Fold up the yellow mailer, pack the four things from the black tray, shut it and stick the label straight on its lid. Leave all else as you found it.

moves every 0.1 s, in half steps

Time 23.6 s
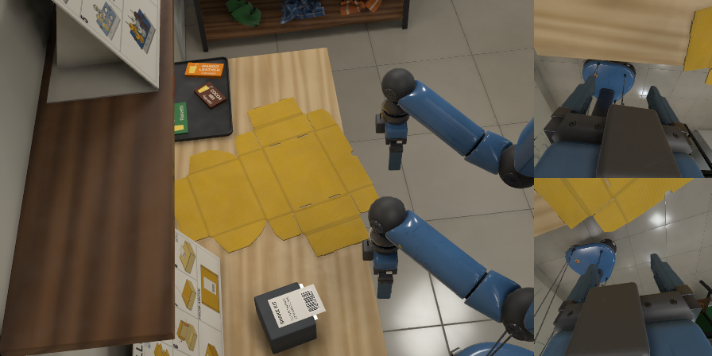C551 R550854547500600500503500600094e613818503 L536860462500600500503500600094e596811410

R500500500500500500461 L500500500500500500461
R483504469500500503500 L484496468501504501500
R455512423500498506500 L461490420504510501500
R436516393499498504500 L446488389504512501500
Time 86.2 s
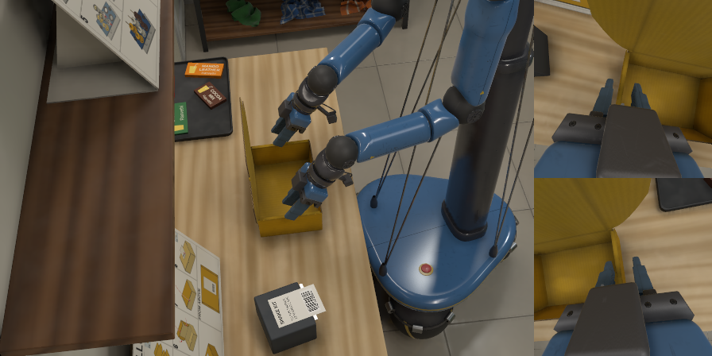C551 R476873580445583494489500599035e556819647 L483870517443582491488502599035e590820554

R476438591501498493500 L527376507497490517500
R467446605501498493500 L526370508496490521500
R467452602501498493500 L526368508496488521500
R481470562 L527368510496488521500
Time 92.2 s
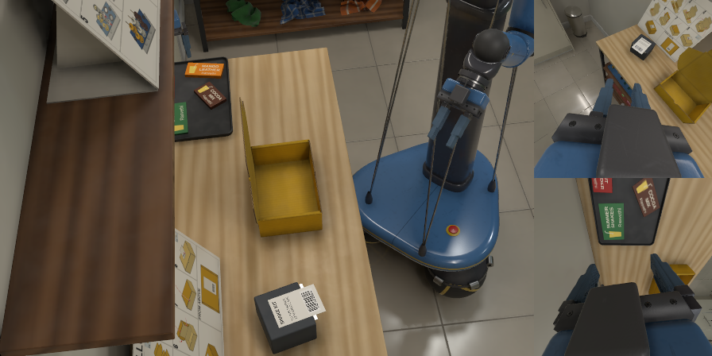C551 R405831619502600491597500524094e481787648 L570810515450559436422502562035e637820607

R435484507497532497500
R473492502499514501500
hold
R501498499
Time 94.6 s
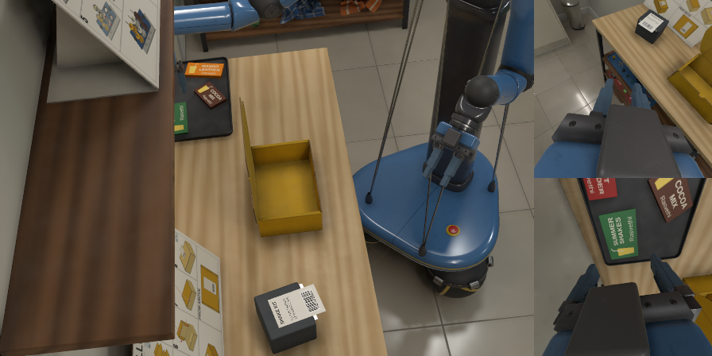C551 R399865620501599490599500514094e475811648 L570846515450559436422502562035e638853608

R500538500e500538500 L501538501e500540500
R500540500e500540500 L501538501e500540500
R500538500e500540500 L500538500e499540499
R500538500e500540500 L500538500e499540499
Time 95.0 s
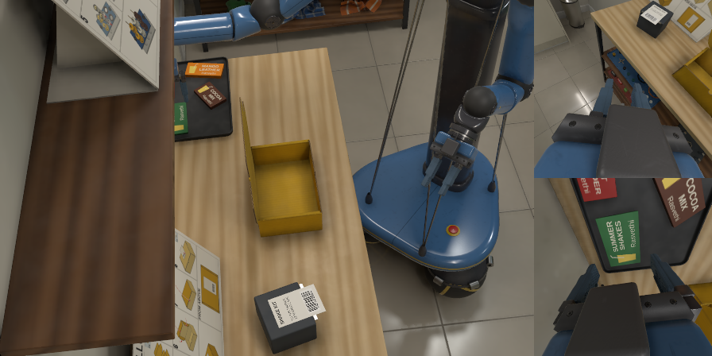C551 R398874620501599490599500514094e474819647 L570854515450559436422502562035e638862608

R500534500e500540500 L501536499e497540497
R501526501e500538500 L501526499e496540493
R500516500e500524500 L500514500e496526493
R500506500
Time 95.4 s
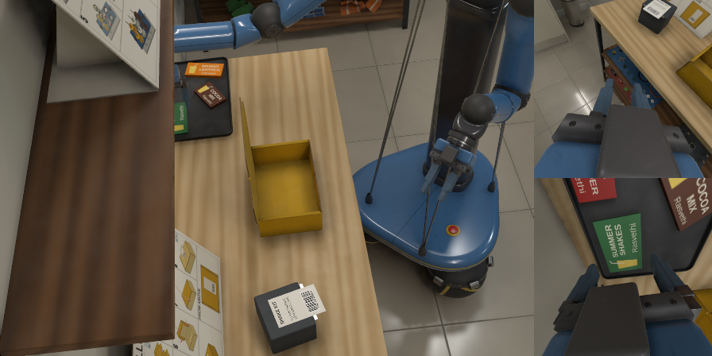C551 R398879620501599490599500514094e474827647 L570859515450558436422502562035e637870607

hold
hold
hold
hold
R501526501500502500500
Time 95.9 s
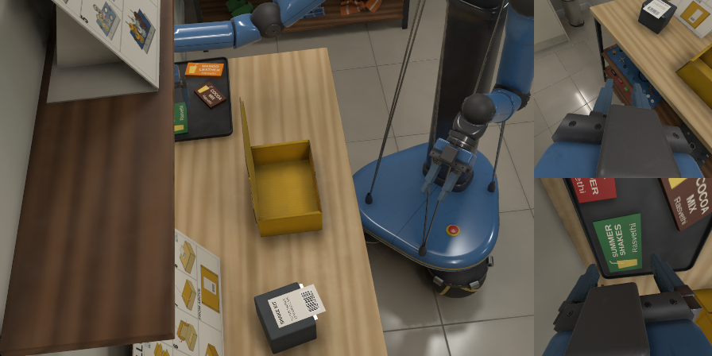C551 R398879620501599490599500514094e474827647 L570859515450559436422502562035e637870607

R501550504500504500500
R500552506
R500542503
R501532501
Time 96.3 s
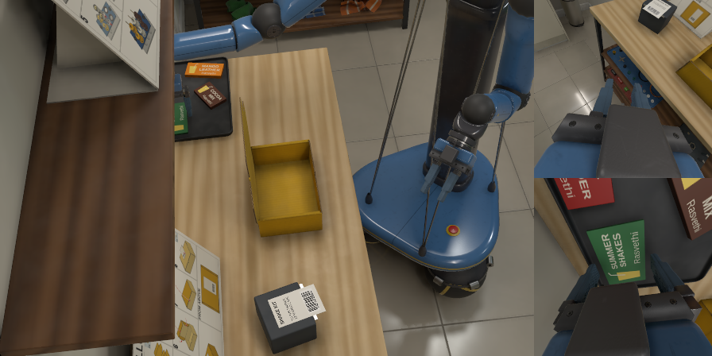C551 R399890620501599490599500513094e475828648 L570859515450559436422502562035e637870607

R500524500
R500512500
hold
hold
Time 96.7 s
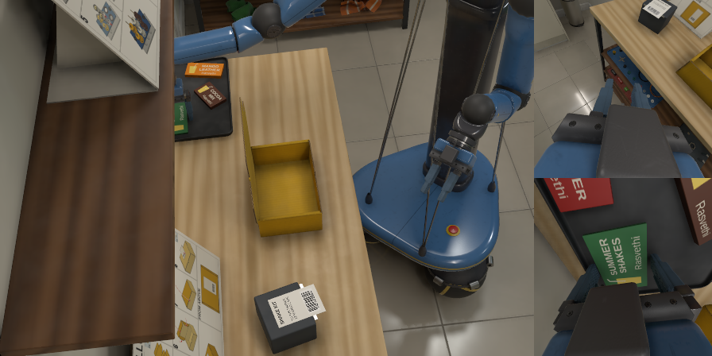C551 R399893620501599490599500513094e475828648 L570859515450559436422502562035e637870607

R500500500500500500497
hold
hold
R500500500500500500497
hold
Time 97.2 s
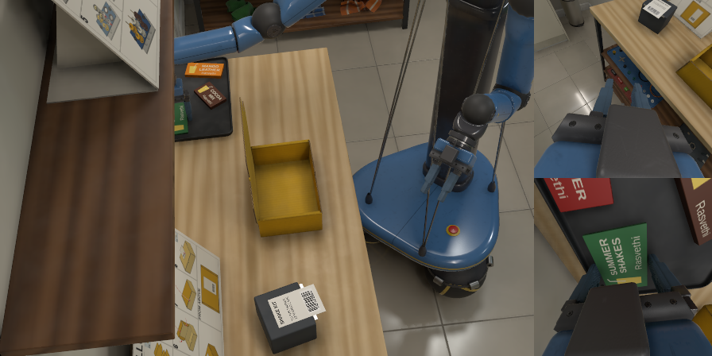C551 R399893620501599490599500513088e475827648 L570859515450559436422502562035e637870607

R500500500500500500497
hold
R500500500500500500497
hold
hold
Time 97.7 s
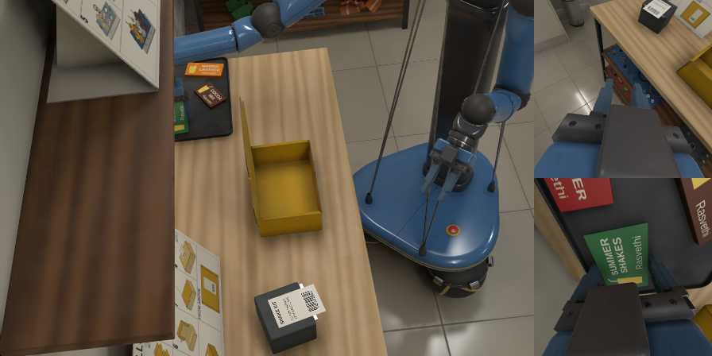C551 R399893620501599490599500513085e474827648 L570859515450559436422502562035e637870607

R500486500
R500460500
R513446498500500503500
R532448495496500507500
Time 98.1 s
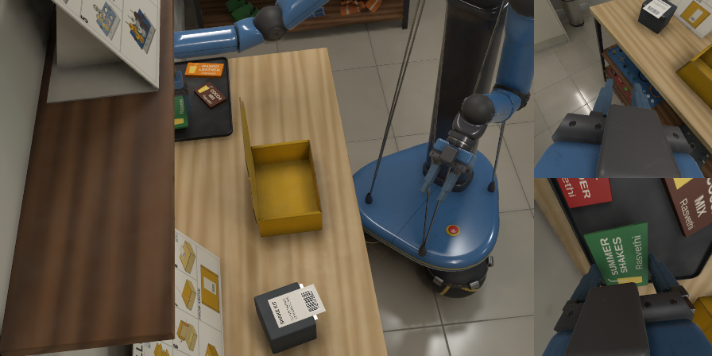C551 R400884620499599489599502512085e476830648 L570859515450559436422502562035e637870607

R548454494496500510500
R558464492496500513500
R566474489493500518500
R573478491490500521500
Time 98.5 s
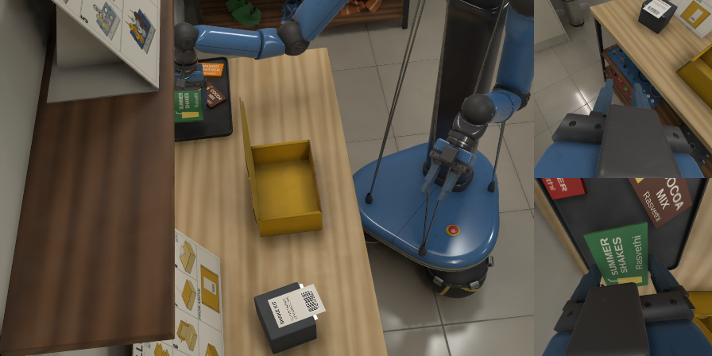C551 R414877618487598484598515512085e490846650 L570859515450559436422502562035e637870607

R586474489489500523500
R600470486488500524500
R610470484486500523500
R616472484485500519500
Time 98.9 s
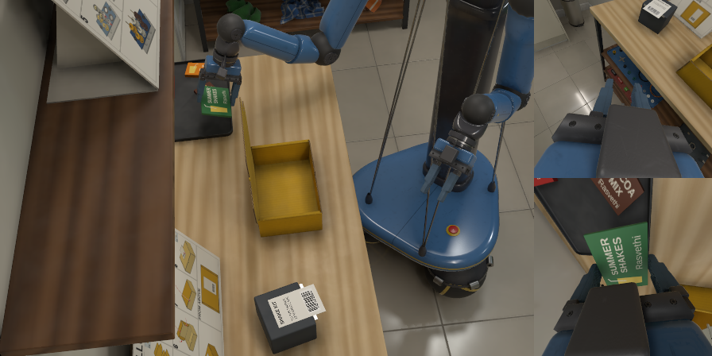C551 R436870615469592475594534509085e512861654 L570859515450559436422502562035e637870607

R616472484485498513500
R614472483485498510500
R614476477486498506500
R616480470487498499500
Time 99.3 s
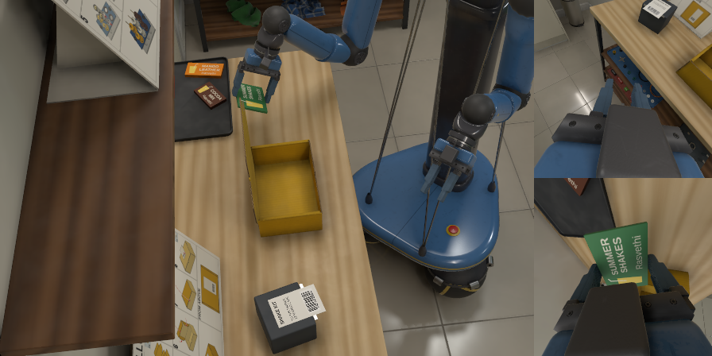C551 R462864611463586465591541506085e532868660 L570859515450559436422502562035e637870607

R607488450487496493500
R592496428487496490500
R567500406490496487500
R541500389494496486500
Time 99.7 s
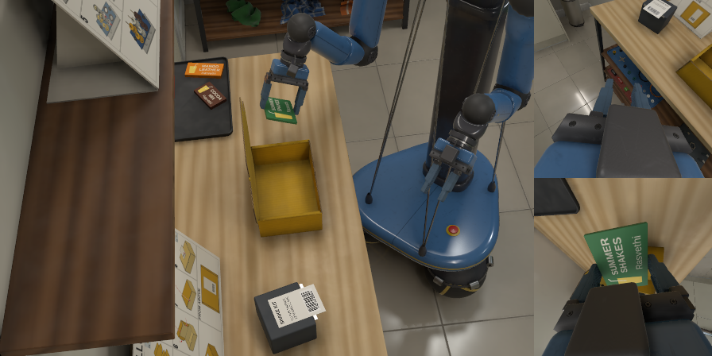C551 R479863594470586458594535505085e539869660 L570859515450558436422502562035e637870607

R520500380497496486500
R508500377500498486500
R503500377503498486500
R501500378505498486500
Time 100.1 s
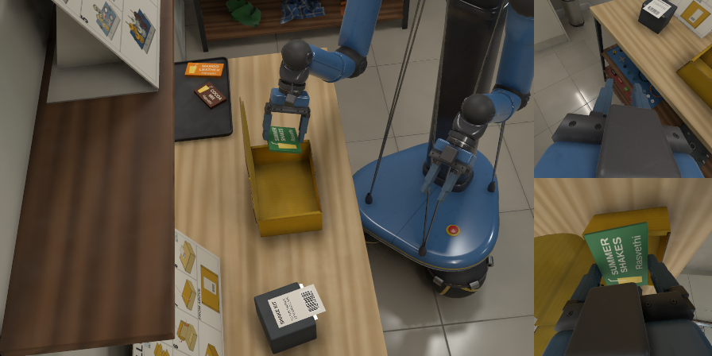C551 R481864567480589459597525507085e530864643 L570859515450559436422502562035e637870607

R503510385511500486500
R504524392515500484500
R502552421521500484500
R501580459527500484500
